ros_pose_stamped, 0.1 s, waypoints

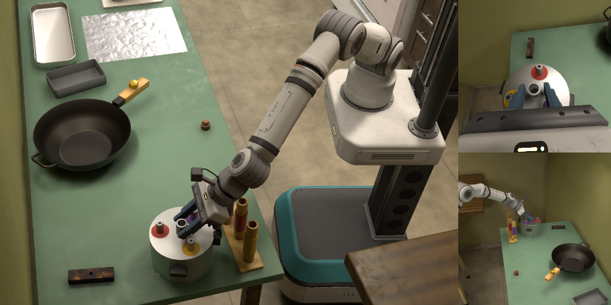R 620 544 128, 67 14 -73, 20 -98 0, 38. Camera 600 1373 1250, -6 -69 -72, -100 4 5
pose: {position: {x: 0.6198, y: 0.5443, z: 0.1283}, orientation: {x: -0.926, y: -0.095, z: -0.363, w: 0.038}}
gripper: {position: 0.0376}

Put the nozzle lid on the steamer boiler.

pose: {position: {x: 0.6193, y: 0.5448, z: 0.1275}, orientation: {x: -0.926, y: -0.095, z: -0.364, w: 0.038}}
gripper: {position: 0.0442}
